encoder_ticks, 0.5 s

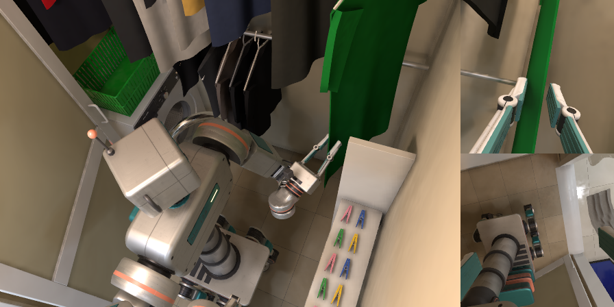R joints -15 130 53 119 -79 116 -163, 339 -289 1301, 0 0 -100, 0 -100 0, 144. L joints 32 16 -42 136 -47 -129 71, 424 369 1325, 35 86 37, 92 -39 3, 28. Torso joints 360. Camera 552 -280 2381, -35 40 -85, 89 42 -17
1881,3525,2647,3408,1146,3363,194,144,2414,2231,1571,3598,1508,576,2851,28,360

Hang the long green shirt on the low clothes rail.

1880,3525,2647,3409,1145,3362,195,144,2281,2245,1542,3556,1449,571,2999,19,360
